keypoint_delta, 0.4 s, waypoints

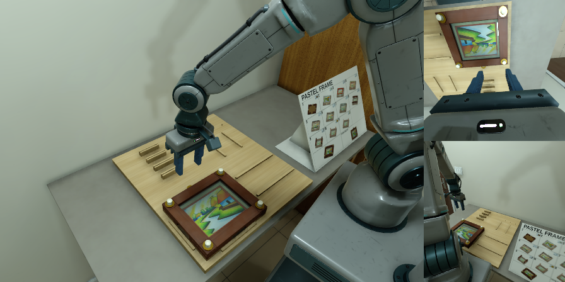R -40 503 515, -5 100 6, -75 0 -66, 50. Base. Camera 731, 3 63 77, 100 -4 0

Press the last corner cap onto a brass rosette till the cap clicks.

done
